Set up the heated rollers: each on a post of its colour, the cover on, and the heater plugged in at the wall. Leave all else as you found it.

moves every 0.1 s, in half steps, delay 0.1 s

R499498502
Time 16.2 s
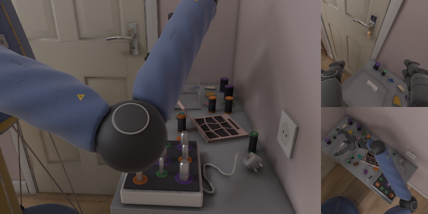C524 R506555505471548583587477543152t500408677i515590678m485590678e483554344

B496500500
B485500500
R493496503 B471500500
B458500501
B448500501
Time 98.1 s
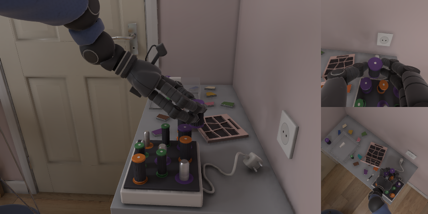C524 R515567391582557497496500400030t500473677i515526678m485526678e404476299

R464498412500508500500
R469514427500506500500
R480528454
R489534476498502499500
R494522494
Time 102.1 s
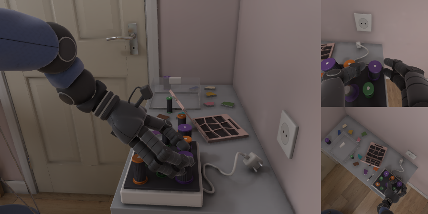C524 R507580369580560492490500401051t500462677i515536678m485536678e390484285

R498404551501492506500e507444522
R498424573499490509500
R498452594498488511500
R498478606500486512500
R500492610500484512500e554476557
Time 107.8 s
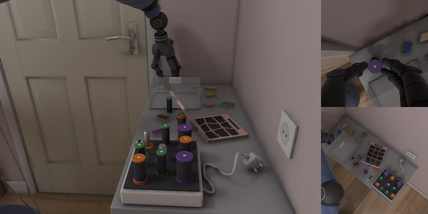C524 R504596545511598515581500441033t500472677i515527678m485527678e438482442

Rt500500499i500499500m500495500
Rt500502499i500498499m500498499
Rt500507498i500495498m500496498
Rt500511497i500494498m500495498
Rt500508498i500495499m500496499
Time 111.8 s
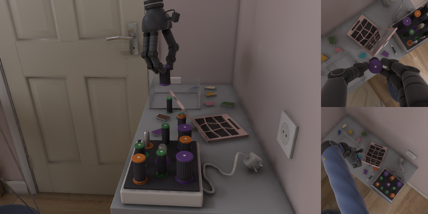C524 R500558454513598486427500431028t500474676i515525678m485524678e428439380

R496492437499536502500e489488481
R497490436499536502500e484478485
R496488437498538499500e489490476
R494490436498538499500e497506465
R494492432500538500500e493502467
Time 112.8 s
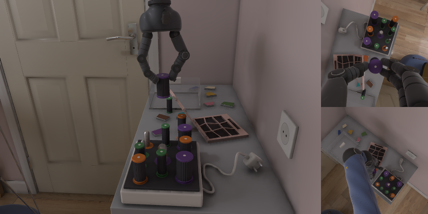C524 R499554417502598481400500493028t500474676i515525678m485524678e420434361

R495490420499538502500
R494492417499538502500e485496469
R494504415500538500500e481488474
R493518416498536499500
R494542432497532501500
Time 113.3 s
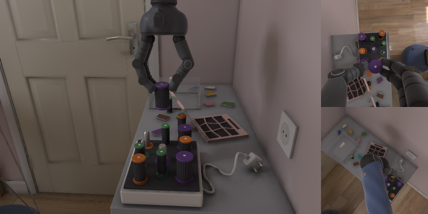C524 R498554395494598482404500528028t500474676i515525678m485524678e416434349

R499558451499526502500
R499560476500516500500
R498544492
R494522501498502499500
hold
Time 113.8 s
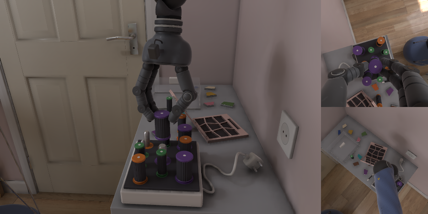C524 R498568385491598483410499543028t500474676i515525678m485524678e419443343

hold
hold
hold
hold
R499496504
R498496506
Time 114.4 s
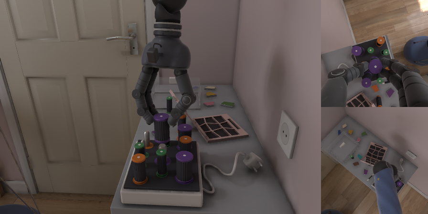C524 R497568385491598483410500544028t500474676i515525678m485524678e419443343

hold
hold
hold
R497514501503506499500
R496530499504514501500e510528488
R497536498
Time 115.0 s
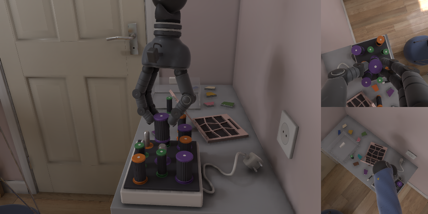C524 R497571386491598484412499547028t500474676i515525678m485524678e420445342

R500530500
R498532503
R498536503
R498536503
R499528502
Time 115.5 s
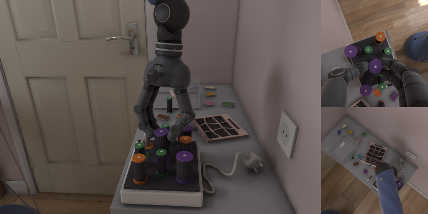C524 R497581386490598485413498549028t500474676i515525678m485524678e423451341

R497518501
R496508502t500507498i500494498m500495498
R498502503t500502499i500498499m500498499
Rt500499500i500501500m500501500
Rt500498500i500502500m500502500
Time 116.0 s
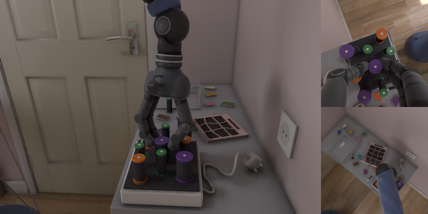C524 R497585386490598485413499549029t500474676i515526678m485524678e424453341

R497498501500502500500t500497500i500503500m500504500
Rt500496500i500504500m500505500
Rt500495500i500505500m500506500
hold
hold
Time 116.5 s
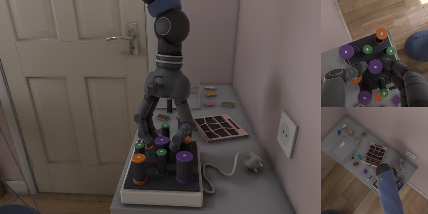C524 R497585386490598485413498550040t500468676i515531678m485531678e423453341

hold
hold
hold
R499470502t500498500i500501500m500501500e496486507
R498440503e488470507
R498410503e481458507
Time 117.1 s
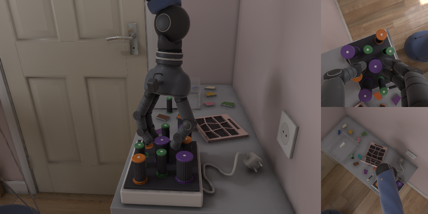C524 R497579386490598485413499550045t500466676i515533678m485533678e422449341

R496400502498496499500e478452515
R498392503493482503500e480442537
R497392505488466507500e484434561
R499396509484452506500e484428576
R498404513481446504500
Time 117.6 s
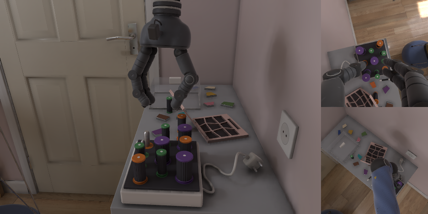C524 R497553386492597477404499530045t500465676i515533678m485533678e415432351

R497414527479444503500
R499434542477444502500
R499472559478444500500
R500510569478444497500e503480572
R499534567480444494500e507490559
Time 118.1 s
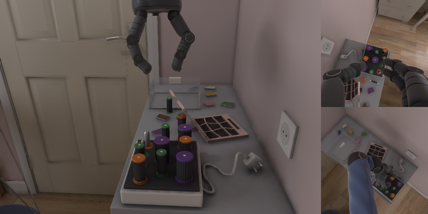C524 R498541397508591459402499478046t500465676i515533678m485533678e411419370

R498544558481444492500e506496545
R497550553482444491500e506502530
R496552550483444489500e511508519
R496552550485444486500e522528488
R498552551488444485500e535550461
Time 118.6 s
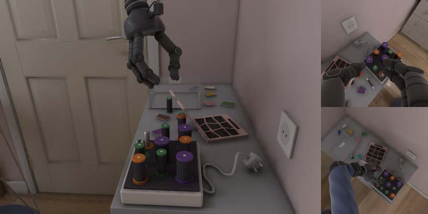C524 R498554411539581456426499433046t500465676i515533678m485533678e413419378

R499552549488444485500e538556453
R497554548489442483500e538562449
R498556551492442480500e541574438
R499558552494444480500e545596417
R500560555496444481500e538596417
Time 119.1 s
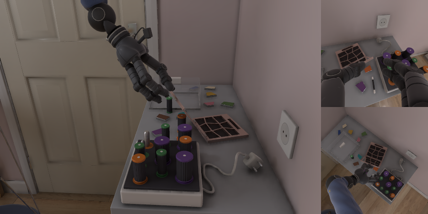C524 R499569425568570478469500405046t500465676i515533678m485533678e423437365

R501566553496442481500e529592416
R501566553499448480500e525612397
R501562546502456482500e517626382
R500556529503466488500e505624383
R501544513504478491500e496608397
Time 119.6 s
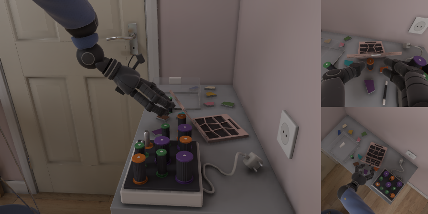C524 R500585438580559508511499401046t500465676i515533678m485533678e429463343

R498526503503488495500e492574428
R499508502
hold
hold
hold
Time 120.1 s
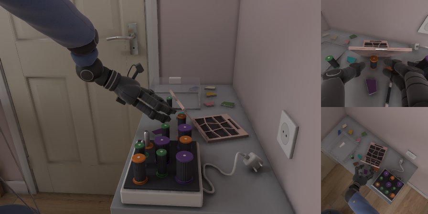C524 R500589439581557513516500401046t500465676i515533678m485533678e429472335

hold
hold
R498496499
hold
hold
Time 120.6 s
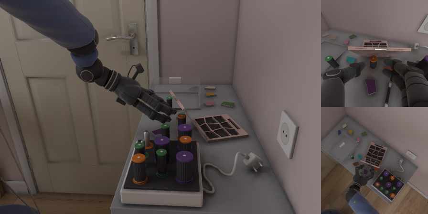C524 R500589438581557513516501401046t500465676i515533678m485533678e428472335

hold
R502512508e507538490
R509526515e513568484
R525530514e513560492
R537522510t500503500i500496500m500496500e511536502
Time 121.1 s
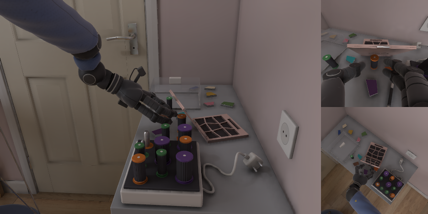C524 R503594440581558513516500401046t500465676i515533678m485533678e430480333

R538520511498500499500t500502500i500498500m500499500
R534520510t500505499i500496499m500496499
R524518506t500501500i500499500m500499500
R515516503t500503500i500497500m500497500
R506508502t500501501i500500501m500499501
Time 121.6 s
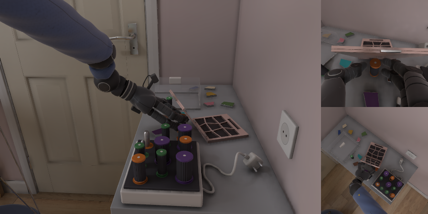C524 R511599441581557512515500401038t500469676i515530678m485530678e433485336

Rt500503500i500498500m500498500
Rt500499500i500501500m500501500
Rt500503500i500496500m500496500
Rt500504500i500495500m500496500
Rm500495500
Rt500504500i500495500m500495500
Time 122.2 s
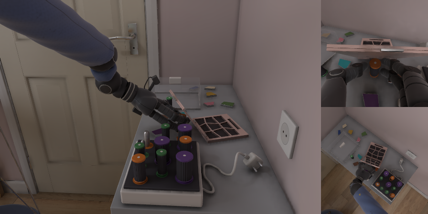C524 R511600441581557513516500401030t500473676i515525678m485526678e433485336

Rt500504500i500495500m500495500
Rt500504500i500495500m500495500
Rt500501500i500499500m500499500
Rt500504499i500497499m500497499
Rt500508497i500495498m500495498
Rt500510496i500493497m500493497
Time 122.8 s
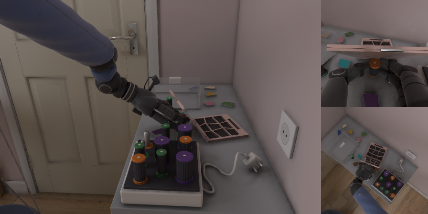C524 R511600441581557513516500401024t500475677i515522678m485522678e433485336

hold
Rt500510497i500493498m500492498
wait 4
R498498503
hold
hold
hold
R477480499
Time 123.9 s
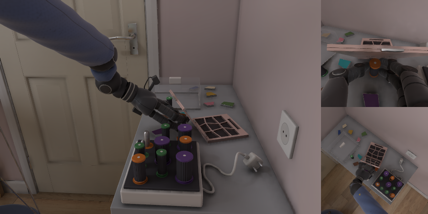C524 R511600442581557513516500401022t500477676i515521678m485522678e433485336

R454458496
R441438495
R437428490500504500500e484452492
R445428467499516502500e489442510
R458432444499528502500e494436527
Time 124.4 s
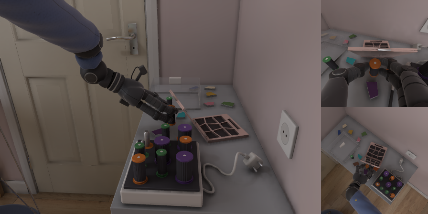C524 R500589440581557512515500401022t500477676i515521678m485522678e430478333

R465442429499534502500e496436538
R466450425498538499500e502438552
R465456422498540499500e503440557
R466458425497540501500e498426565
R466460428497536501500e485402574
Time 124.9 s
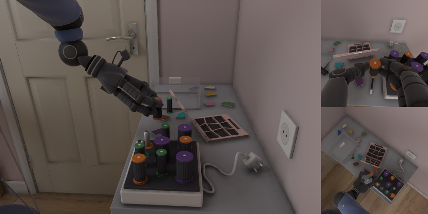C524 R490574419581558488484501401022t500477676i515521678m485522678e427457344

R469464434496530499500e476394577
R477484451496522499500e482418572
R485508469497516501500e494452563
R494514484e501480542
R496506495
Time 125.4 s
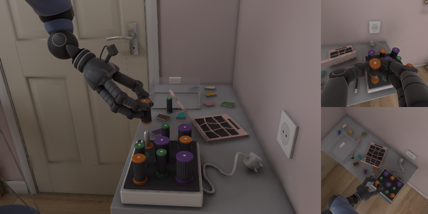C524 R484572405577557472465500406022t500477676i515521678m485522678e423439360

hold
R496496502500502500500
hold
hold
R502510501499500504500
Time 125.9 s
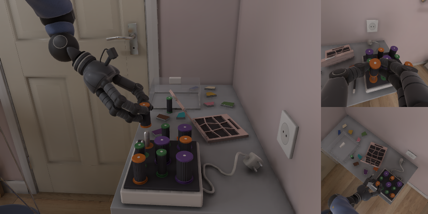C524 R484572404576557471464500407022t500477676i515521678m485522678e424439361

R503522499500500507500
R503530499501500506500
R499530502
R498534503
R496536502
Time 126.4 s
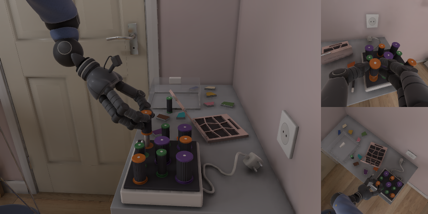C524 R485579404574560471464499407022t500477676i515521678m485522678e427445360

R497536501e519530508
R499528502
R498518503
R499510502t500507498i500494499m500494498
Rt500502499i500498499m500498499
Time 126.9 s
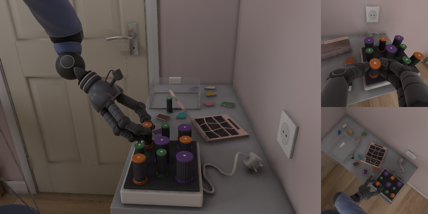C524 R485587404574560471464499407022t500477676i515521678m485522678e430450363

Rt500499500i500501500m500501500
Rt500498500i500502500m500502500
Rt500497500i500503500m500503500
Rt500496500i500504500m500504500
Rt500496500i500505500m500505500
